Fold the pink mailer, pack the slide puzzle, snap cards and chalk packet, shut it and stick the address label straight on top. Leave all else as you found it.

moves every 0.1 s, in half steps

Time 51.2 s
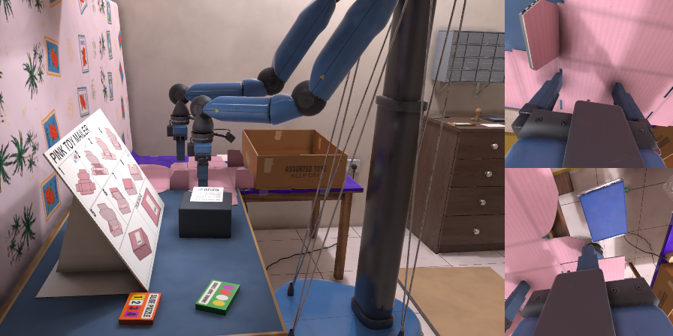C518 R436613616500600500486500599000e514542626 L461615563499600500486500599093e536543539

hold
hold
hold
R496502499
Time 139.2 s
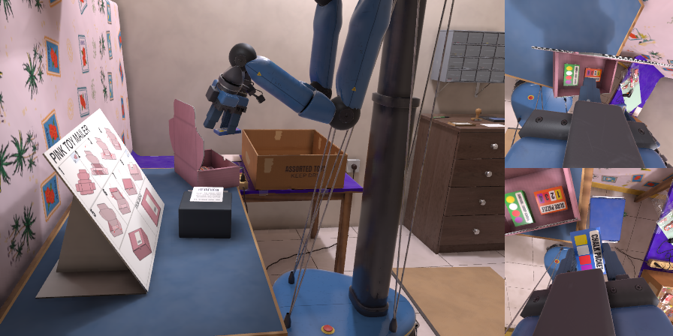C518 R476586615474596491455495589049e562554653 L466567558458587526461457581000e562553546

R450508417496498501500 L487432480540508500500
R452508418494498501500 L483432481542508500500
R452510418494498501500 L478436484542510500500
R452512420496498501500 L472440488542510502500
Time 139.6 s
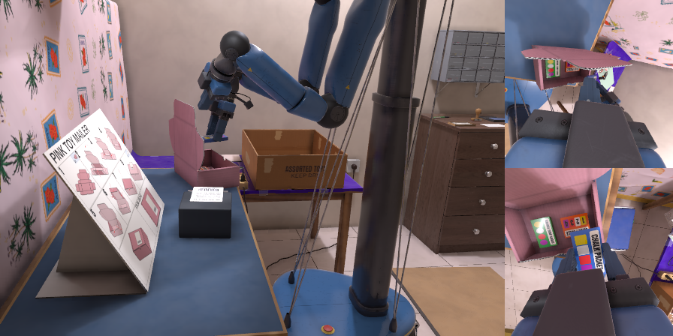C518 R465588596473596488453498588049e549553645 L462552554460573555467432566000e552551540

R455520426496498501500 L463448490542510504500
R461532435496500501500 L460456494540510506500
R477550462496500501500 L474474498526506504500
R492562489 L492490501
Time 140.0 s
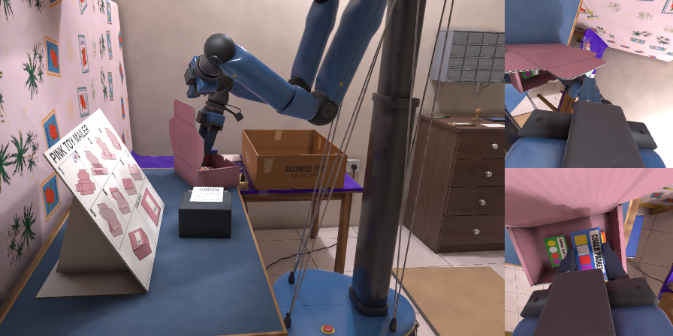C518 R459597584473595486453500588049e540550638 L455545552462557573473418550000e544548535

R500568502
R503564505
R503548505
R502530502500500500515
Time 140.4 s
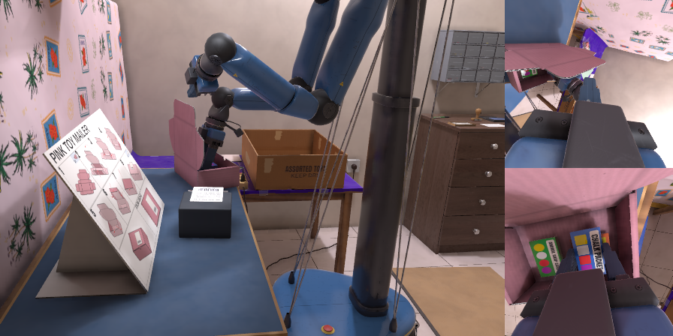C518 R459609585473595485453500588049e541550638 L455545553462557573473418550000e544548535

R500514500
hold
hold
hold
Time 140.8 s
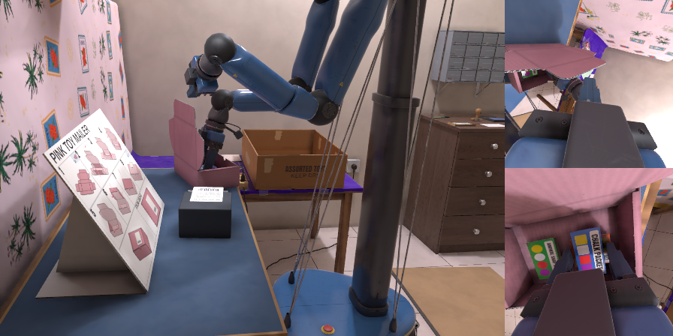C518 R459611585473595486453500588064e541550638 L455545553462557573473418550000e544548535

hold
hold
hold
R500470500 L500500500
R500438500
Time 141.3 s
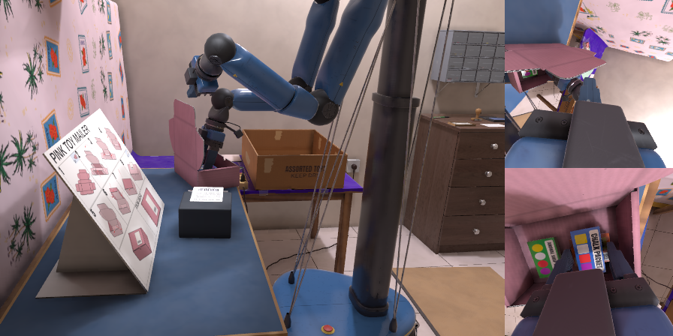C518 R459610585473595486453500588064e541550638 L455545553462557573473418550000e544548535

R500428500
R497430504498498498460
R474438522484494483460 L502502500
R449448543468488471460 L502506502
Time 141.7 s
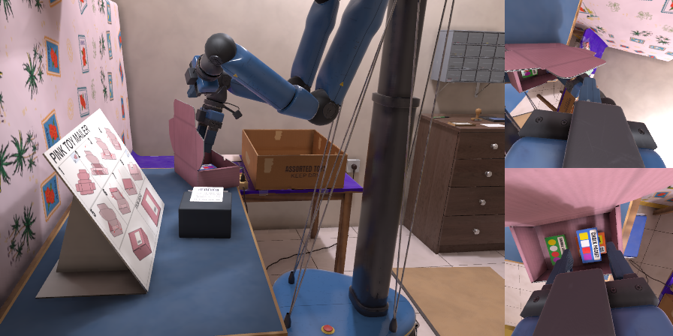C518 R457593587478596480451507587064e538549638 L455545553462557573473418550000e544548535

R434452551461486464500 L498508502
R429452552461486462460 L498508502
R433452556463488462460 L500506502
R441454556467492465472 L500506500
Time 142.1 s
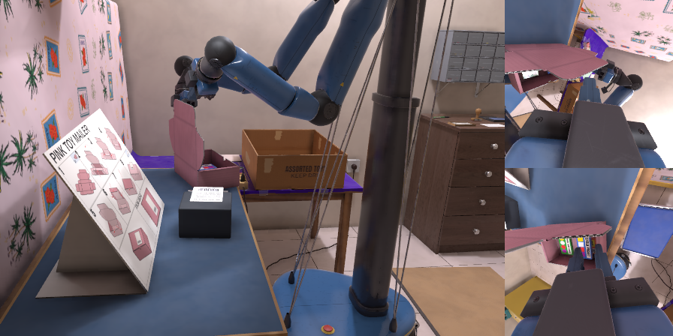C518 R442582598509588452450545574024e515540643 L455547553462557573473418550000e545548535

R455468540478496472500
R469484519487498478500 L502502498
R474490508493500483500
R475490506493500483500 L502502500
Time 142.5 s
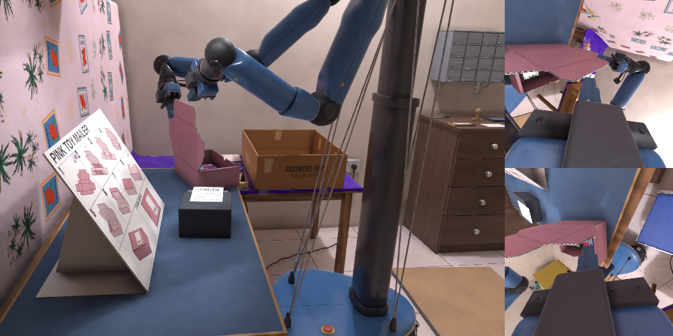C518 R433578604525578442459563566000e498526646 L455548553462557573473418550000e545548535

R472492508493500483500
R478494509494502487500 L500502500
R491496505
R500500502500500498500
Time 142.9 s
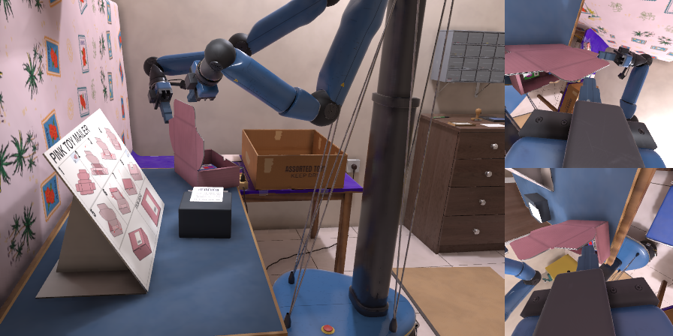C518 R429576605532572438466570563000e487514647 L455548553462557573473418550000e546549535

hold
hold
hold
L497510508
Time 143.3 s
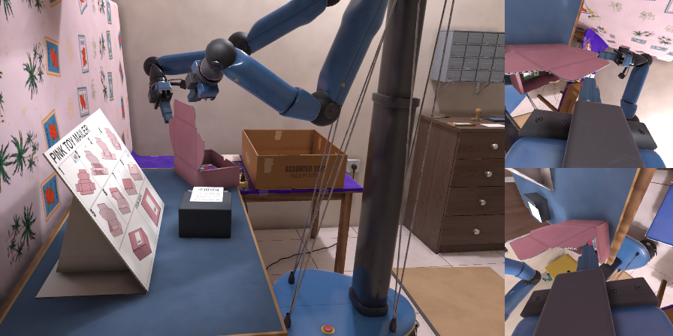C518 R429576605533572439466569563000e487513647 L455548553462557573473418550000e546549535

L496522514
L506520515
L520512513
L538516518
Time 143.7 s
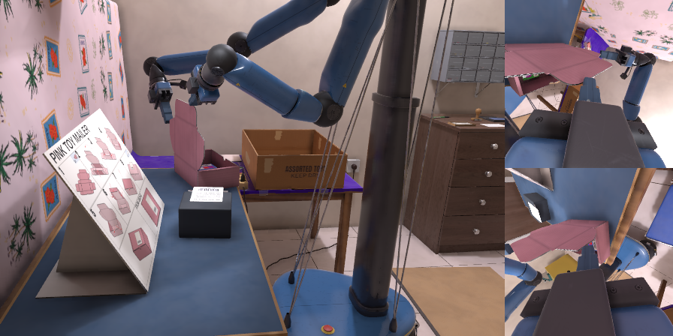C518 R429576605533572439466569564000e487513647 L456551555462557573473418550000e549550537

L547526523
L549540526
L545550523
L536560518
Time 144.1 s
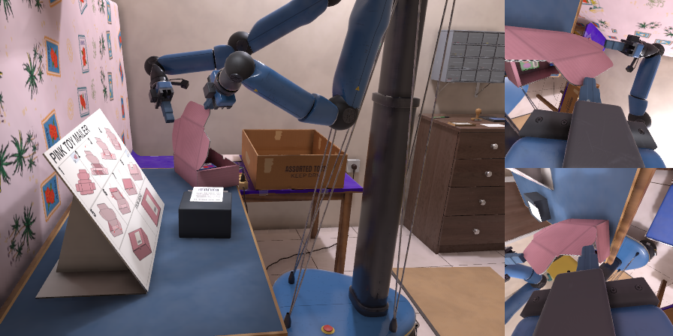C518 R430576606532572439466569563000e487513647 L467556561461556573475417550000e560553541

L522562514
L513554508
L508548503
L500540500
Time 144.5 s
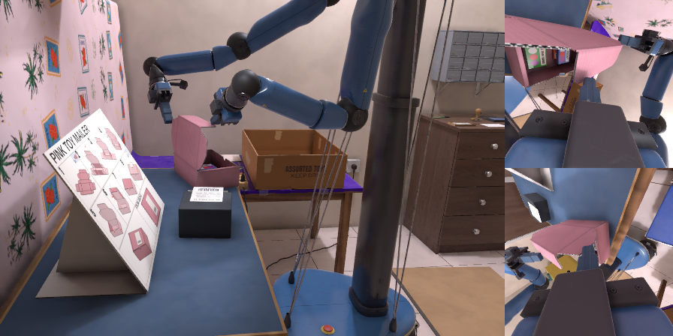C518 R429576605533572439466569564000e487513647 L471567563462556573473417550000e568554543

L494526497
L499484492
L505444483
L511428467
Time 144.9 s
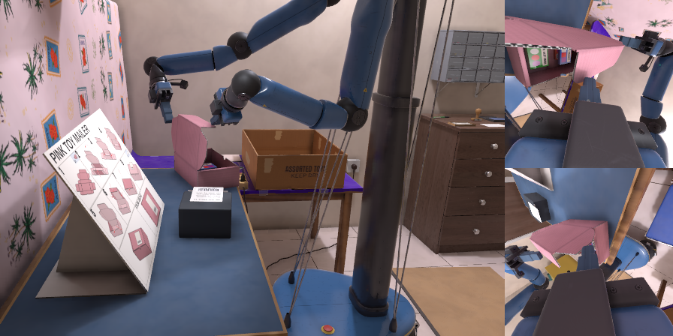C518 R429576605533572439466569563000e487513647 L471564562462557573473418550000e566554543

L517436452498500500500
L522472435494500497500
L522508422491500495500
L518530420489500494500
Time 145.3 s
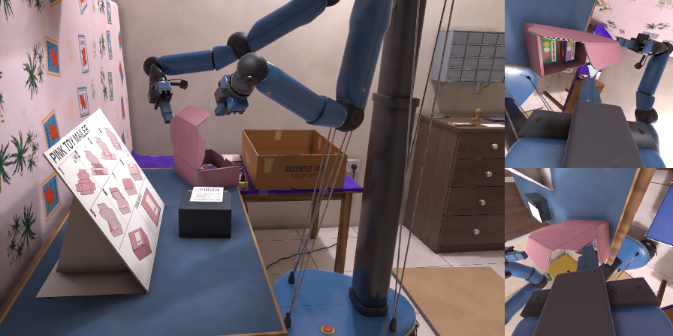C518 R429576605533572439466569563000e487513647 L475558548463560570471420553000e563553540

L510538421489500494500
L497546425489500494500
L486554435489500494500
L468562457489500494500
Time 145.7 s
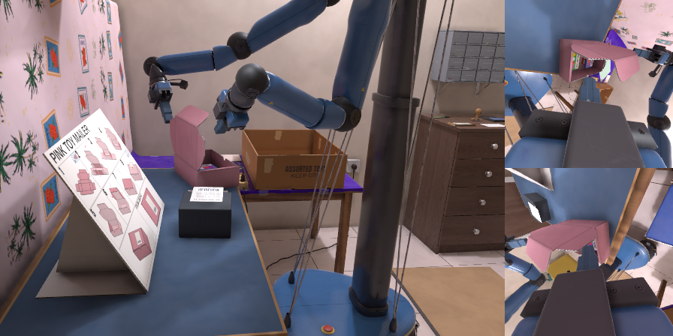C518 R429576605533572439466569564000e487513647 L475568532465567565468426559000e559552536

L459562479489500494500
L473538494490500497500
L492512499
hold
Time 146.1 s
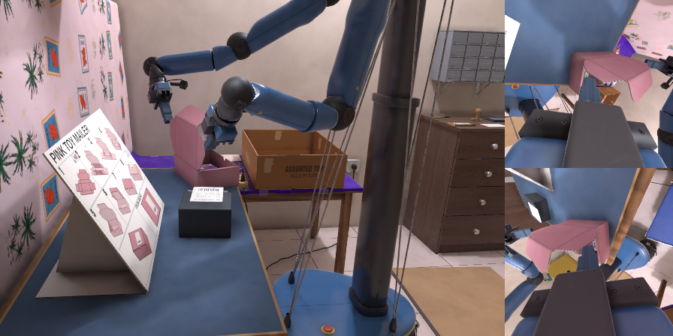C518 R429576605533572439466569564000e487513647 L470577529467572562466430563000e555551534

hold
hold
hold
R504500488 L492500511
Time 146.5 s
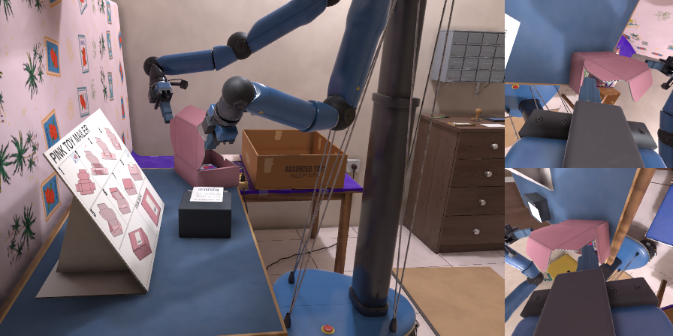C518 R429576605533572439466569564000e487513647 L470576529467572561466430563000e556551534

R510500477 L484500522
R515504480 L488504523
R516506488 L499506520
R521508497 L512506516
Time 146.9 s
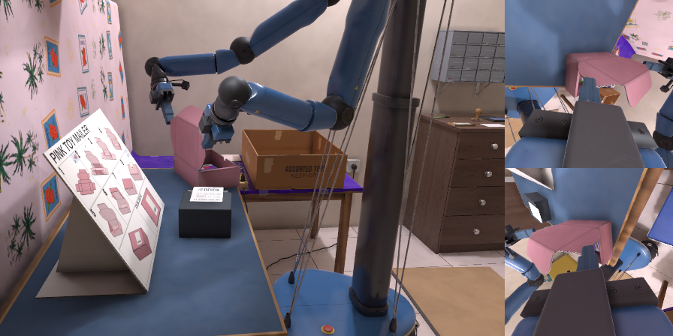C518 R431576602532572439466569564000e490517646 L468577533467572561466431564000e556551535

R528510502 L519506521
R536510502 L522508528
R541510496 L519508533
R543510486 L516508539
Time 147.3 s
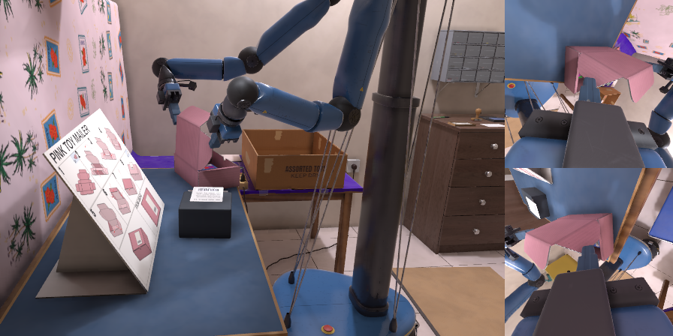C518 R438577604532572439466569564000e498527647 L473577538467572561466431564000e561553538

R540510480 L510506542
R536508475 L504506543
R533506473 L498504542
R527504468 L492504539
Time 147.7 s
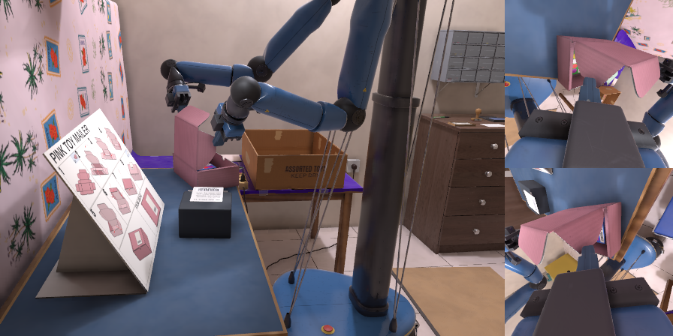C518 R446578599532572439466569564000e506534646 L474578547467572561466431564000e565553541

R522502465 L484500536
R516502464 L481500533
R507500471 L480498523
R491498509 L502496486
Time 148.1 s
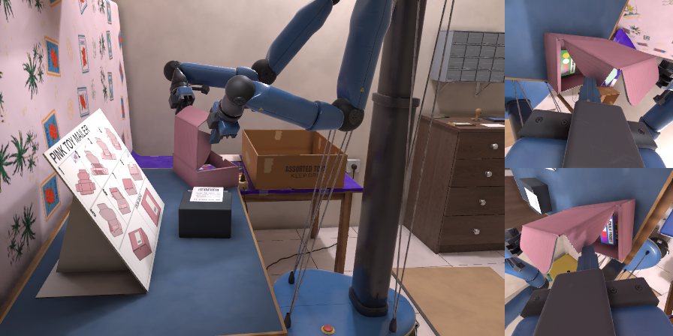C518 R449578593533572439466569564000e509536643 L471579553467572561466431564000e563553542

R470494548500502500500 L520492446
R447486553500512500500 L511486427502490500500
R436480535500520500500 L491482430500480500500
R457486516500516500500 L489488456500484500500
